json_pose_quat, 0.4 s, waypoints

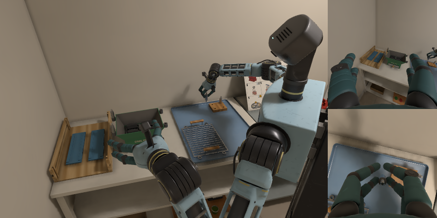R 573 -511 128, 35 -22 -91, -52 -86 1, 5, tips 19 -11 130, 19 10 129, -19 15 131, -19 -15 131. L 368 392 490, 88 -43 -21, -43 -90 6, 112, tips 19 66 131, 19 -66 131, -19 -66 131, -19 66 131. Base. Camera 13 743 897, 49 -68 -54, -83 -55 -6
{"right": {"position": [0.573, -0.511, 0.128], "rotation": [0.059, 0.942, -0.262, 0.203], "gripper": 0.005, "thumb": [0.019, -0.011, 0.130], "index": [0.019, 0.010, 0.129], "middle": [-0.019, 0.015, 0.131], "ring": [-0.019, -0.015, 0.131]}, "left": {"position": [0.368, 0.392, 0.490], "rotation": [0.162, 0.763, -0.151, 0.607], "gripper": 0.112, "thumb": [0.019, 0.066, 0.131], "index": [0.019, -0.066, 0.131], "middle": [-0.019, -0.066, 0.131], "ring": [-0.019, 0.066, 0.131]}, "base": [0.000, 0.000, 0.000]}

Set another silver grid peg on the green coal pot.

{"right": {"position": [0.626, -0.358, 0.181], "rotation": [0.033, 0.968, -0.147, 0.202], "thumb": [0.019, -0.012, 0.130], "index": [0.019, 0.009, 0.129], "middle": [-0.019, 0.010, 0.129], "ring": [-0.019, -0.009, 0.129]}, "left": {"position": [0.368, 0.393, 0.490]}}
